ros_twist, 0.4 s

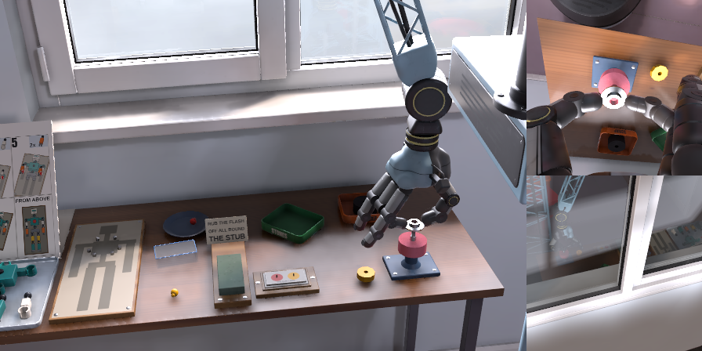R 407 206 105, 0 1 -100, -20 98 1, 30, tips 0 -28 158, 30 105 172, 0 25 160, -30 101 173. Camera -672 470 824, 87 2 -48, 0 -100 -4

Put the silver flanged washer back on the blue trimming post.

twist: {linear: {x: -0.003, y: 0.002, z: -0.011}, angular: {x: 0.00, y: 0.00, z: 0.00}}
gripper: {position: 0.015}
thumb: {thumb_x: 0.000, thumb_y: 0.000, thumb_z: 0.000}
index: {index_x: 0.000, index_y: 0.000, index_z: 0.000}
middle: {middle_x: 0.000, middle_y: 0.000, middle_z: 0.000}
ring: {ring_x: 0.000, ring_y: 0.000, ring_z: 0.000}
